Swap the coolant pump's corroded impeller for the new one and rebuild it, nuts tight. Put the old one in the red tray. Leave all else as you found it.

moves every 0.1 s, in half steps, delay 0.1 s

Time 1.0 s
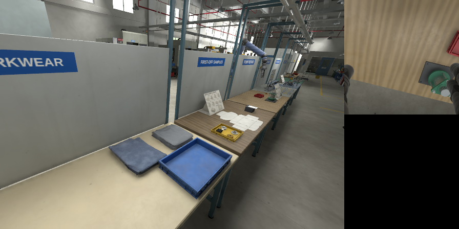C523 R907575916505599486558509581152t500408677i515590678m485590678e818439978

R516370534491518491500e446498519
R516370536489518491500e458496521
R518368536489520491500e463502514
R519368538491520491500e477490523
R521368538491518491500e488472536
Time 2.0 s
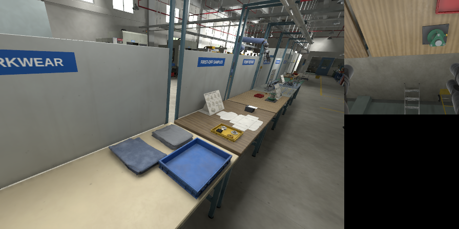C523 R917504933515592463583509554152t500408677i515590678m485590678e799427998

R518370536490518487500
R519368538490516487500
R518374536490514487500
R514386533491514489500
R509408527493512491500
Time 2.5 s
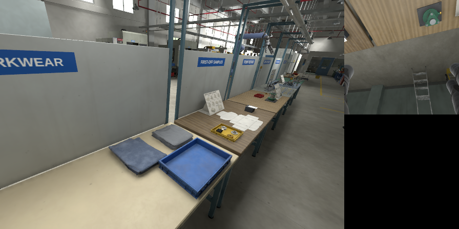C523 R922474940519586453591503542152t500408677i515590678m485590678e801418999

R506430519495508493500e507492509
R503456512497506494500e503504492
hold
hold
R499496506
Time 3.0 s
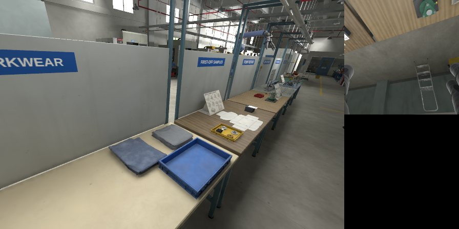C523 R924462943520584450593500537152t500408677i515590678m485590678e803414999

hold
hold
hold
R497494506
R497494508
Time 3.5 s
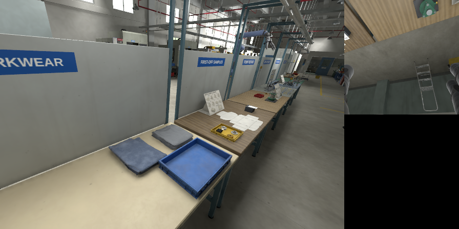C523 R924461943520584450593500537152t500408677i515590678m485590678e803414999

R497494508
hold
hold
hold
B499500498
B493499491
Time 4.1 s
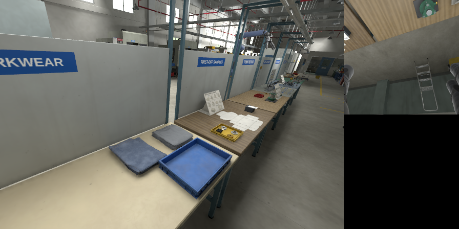C523 R923461944520584450593500537152t500408677i515590678m485590678e803414999

B483497479
B472496466
B462496453
B453495442
B446494433
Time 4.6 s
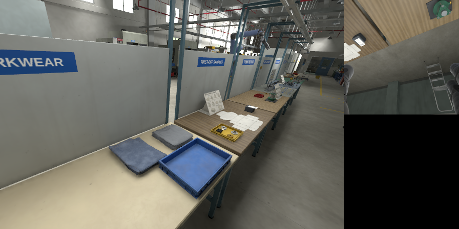C523 R887461941514584448597500525152t500408677i515590678m485590678e779414999

B441494426
B438495422
B437495421
B438494424
B442494428
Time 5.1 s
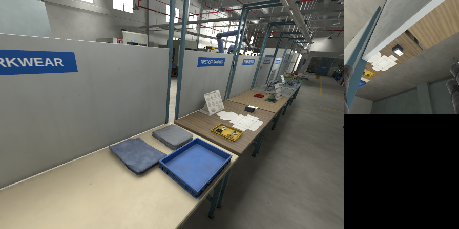C523 R804461950500584446600500499152t500408677i515590678m485590678e725414999

B448495435
B455496444
B464496456
B475497468
R509500493500500502500 B486498482
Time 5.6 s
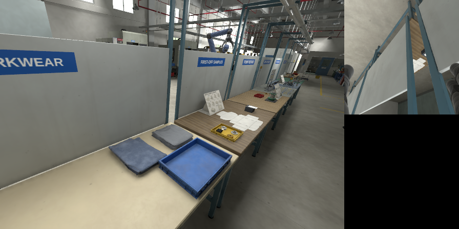C523 R744460973489584447598499479152t500408677i515590678m485590678e687414999

B496497491
R507502493 B504493489
B511486478
B516479466
B520471455
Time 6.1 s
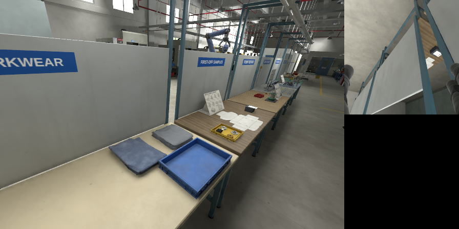C523 R729461973485584448596500472152t500408677i515590678m485590678e678414999

B524465446
B527460438
B528457433
B529455430
B529455430
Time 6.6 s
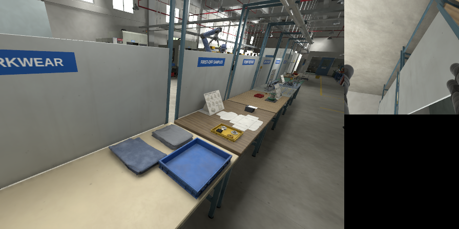C523 R674461970474584452588500453152t500408677i515590678m485590678e655414999

B528457432
B526459436
B524463442
B521469451
B516476462
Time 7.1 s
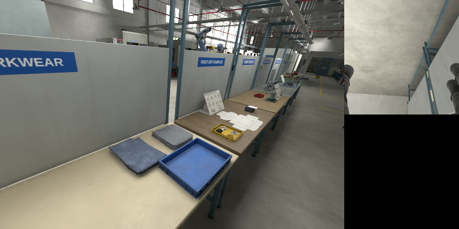C523 R614461981464584460574500433152t500408677i515590678m485590678e627414999

B511483473
B506491486
hold
hold
hold
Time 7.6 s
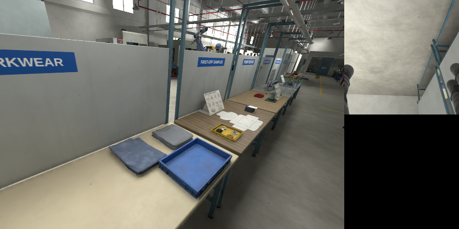C523 R604461986461584462570500429152t500408677i515590678m485590678e623413999

hold
hold
hold
hold
hold
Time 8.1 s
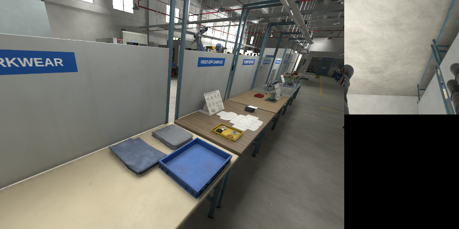C523 R603461985462584462570500429152t500408677i515590678m485590678e622414999

hold
hold
hold
B501499500
B504496500
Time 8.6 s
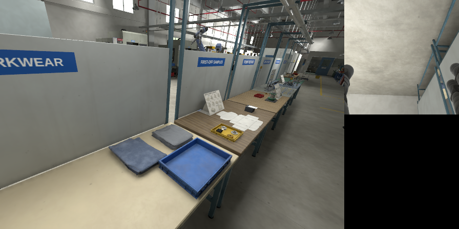C523 R603461986461584462570500429152t500408677i515590678m485590678e622414999

B507494500
B509491500
B511489500
B514486501
B517484501
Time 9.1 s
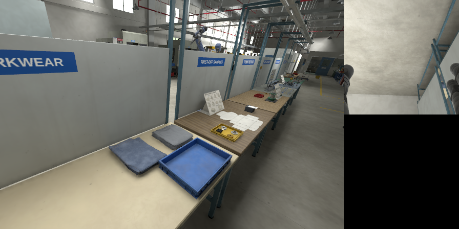C523 R599461981461584462570500429152t500408677i515590678m485590678e619414999

B519482500
B522480500
B524477501
B526475501
B529473500
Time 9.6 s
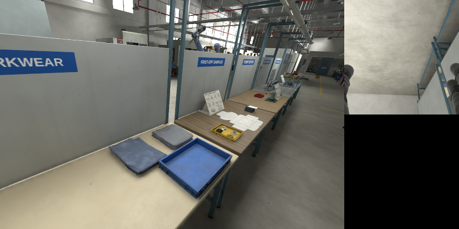C523 R588461968461584462571500429152t500408677i515590678m485590678e606414999

B531470500
B533468501
B535467501
B537465501
B539463501
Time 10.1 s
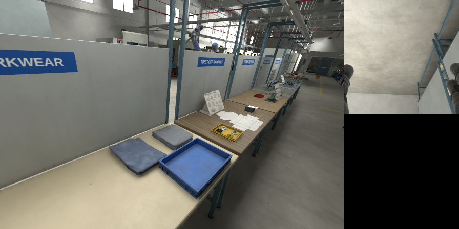C523 R573461952462584462571500429152t500408677i515590678m485590678e593414999

B541461501
B543459501
B544458501
B546457501
B547455501
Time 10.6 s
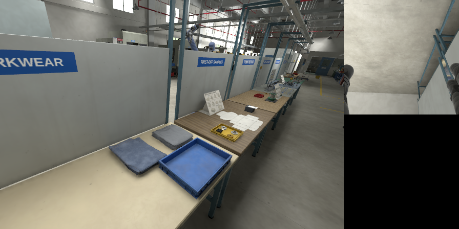C523 R552461930462584462571500429152t500408677i515590678m485590678e573414999

B548454501
B550453501
B551452501
B552451501
B552450502
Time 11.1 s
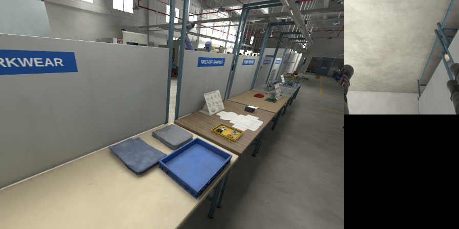C523 R526461900462584461571500430152t500408677i515590678m485590678e544414999

B553449502
B554449501
B554449501
B554448501
B554448501
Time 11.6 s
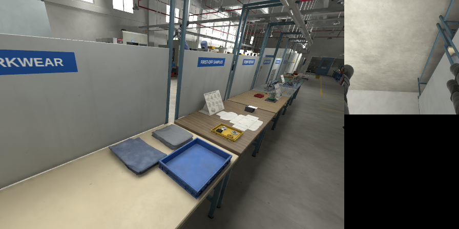C523 R503461874462584461572500430152t500408677i515590678m485590678e522414999

B555448501
B555448501
B555448501
B554449502
B554449502
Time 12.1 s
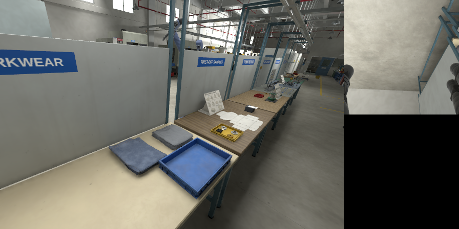C523 R477461845462584461572500430152t500408677i515590678m485590678e496414987

B553449501
B553450501
B552451501
B551452501
B549453501
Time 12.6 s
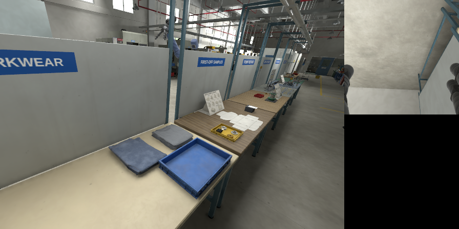C523 R452461816462584461572500431152t500408677i515590678m485590678e470414958

B548454501
B548455501
B546456501
B544457501
B543459501
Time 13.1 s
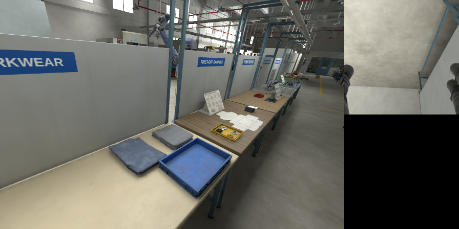C523 R429461790463584461572500431152t500408677i515590678m485590678e447414932

B542461501
B540463501
B537464501
B535466501
B534468501
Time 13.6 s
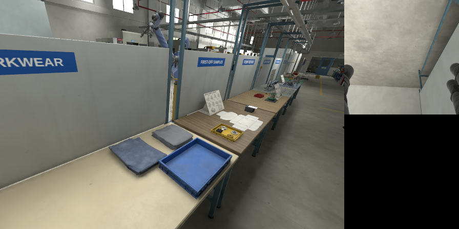C523 R409461766463584461573500431152t500408677i515590678m485590678e423414906

B532470501
B529472501
B527475500
B525477500
B522479501
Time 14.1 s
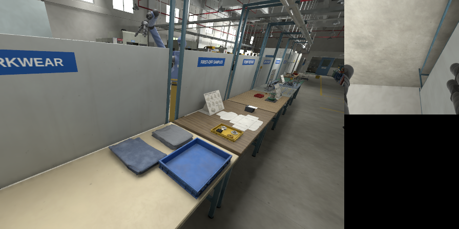C523 R396461752463584461573500431152t500408677i515590678m485590678e412414893

B519481501
B517484500
B515486500
B512488500
B510491500
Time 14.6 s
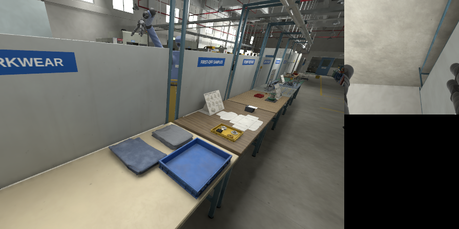C523 R388461741463584460573500432152t500408677i515590678m485590678e402414881

B507494500
B504496500
hold
B502498500
B503497500
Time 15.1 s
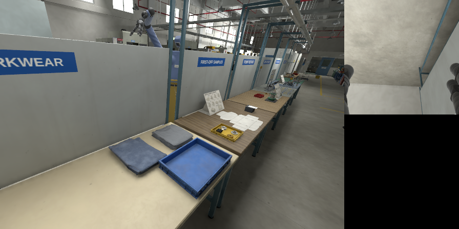C523 R386461739463584460573500432152t500408677i515590678m485590678e400414879

B506494500
B508492500
B511490500
B513487500
B515485500
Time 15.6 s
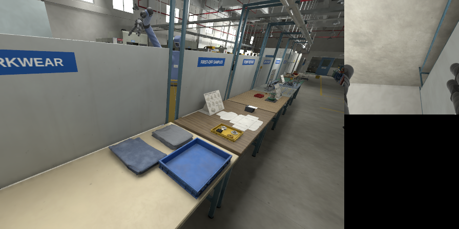C523 R381461734463584460573500432152t500408677i515590678m485590678e395414873

B518483501
B520480500
B522477500
B525476500
B527474500
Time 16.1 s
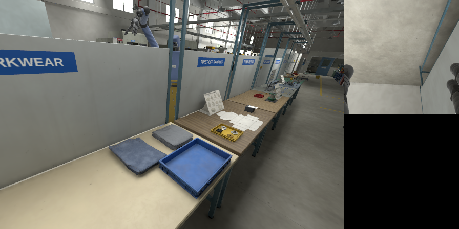C523 R372461724463584460573500432152t500408677i515590678m485590678e387414865

B529471500
B531469501
B533468501
B535466500
B537464500
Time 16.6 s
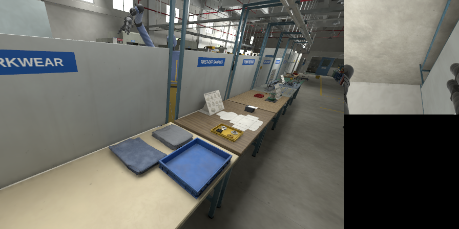C523 R357461707463584460573500432152t500408677i515590678m485590678e373414849

B539462500
B540460501
B542458501
B543458500
B545456500
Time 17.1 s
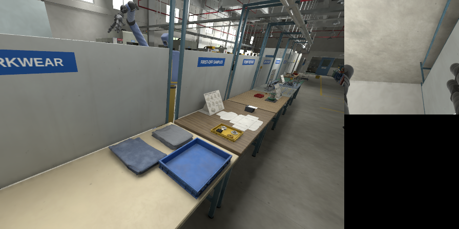C523 R338461686463584460573500432152t500408677i515590678m485590678e353414827

B546455500
B547454501
B548453501
B549451500
B550451500
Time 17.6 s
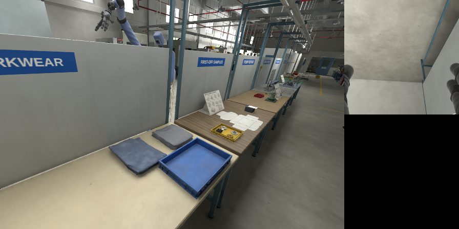C523 R315461660463584460573500432152t500408677i515590678m485590678e330414802

B551450500
B551449501
B552449501
B552449500
B552448500
